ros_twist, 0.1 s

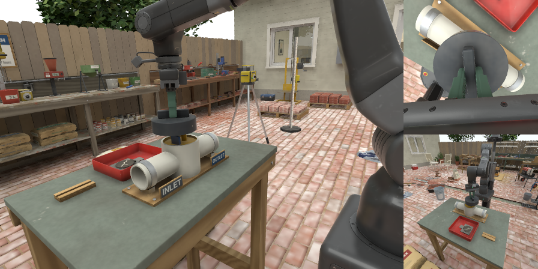R 589 115 200, 0 1 -100, 73 -69 -1, 15. Base. Camera 71 542 332, 66 -69 -29, -73 -68 -5

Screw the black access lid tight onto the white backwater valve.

twist: {linear: {x: 0.007, y: -0.052, z: -0.025}, angular: {x: -0.02, y: -0.01, z: 0.06}}
gripper: {position: 0.000}
cmd_vel: {linear: {x: 0.000, y: 0.000}, angular: {z: 0.00}}
